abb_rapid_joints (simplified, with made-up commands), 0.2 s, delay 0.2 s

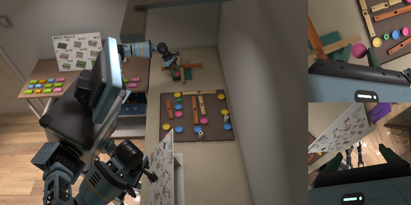R joints 143 42 -87 104 -63 106 -114, 431 -199 403, 0 0 -100, 0 -100 0, 110. L joints 122 125 -103 95 -74 62 -45, 243 697 133, 48 -9 -87, -17 -99 1, 46. Torso joints 428. Base. Camera 727 -471 1274, -35 56 -75, 91 39 -12
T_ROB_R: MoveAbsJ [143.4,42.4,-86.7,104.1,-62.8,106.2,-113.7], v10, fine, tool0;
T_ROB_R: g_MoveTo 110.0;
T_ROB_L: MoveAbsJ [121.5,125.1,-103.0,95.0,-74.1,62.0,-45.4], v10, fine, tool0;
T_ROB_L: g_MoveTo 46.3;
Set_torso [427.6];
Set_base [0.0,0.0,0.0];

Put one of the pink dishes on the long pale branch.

T_ROB_L: MoveAbsJ [120.7,119.3,-103.8,92.9,-74.4,59.5,-42.1], v150, fine, tool0;
T_ROB_L: g_MoveTo 39.1;
